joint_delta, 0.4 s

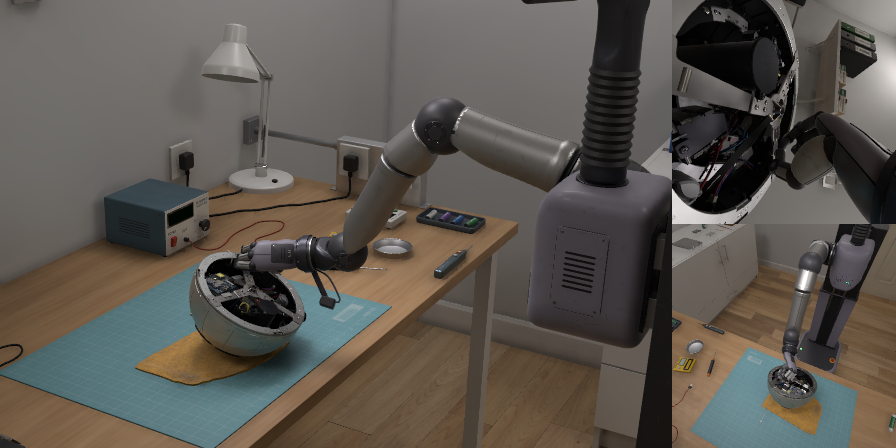R joints 110 -6 0 83 -13 53 -50, 691 -89 894, 84 -29 -46, 46 83 31, 0, tips 14 32 91, 16 45 92, 5 36 59, -8 35 53. Torso joints 759. Camera -300 1353 1643, 46 -82 -36, -87 -50 2

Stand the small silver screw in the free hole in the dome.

R500500500500500500500505t500495500i499508500m500500501r500500500
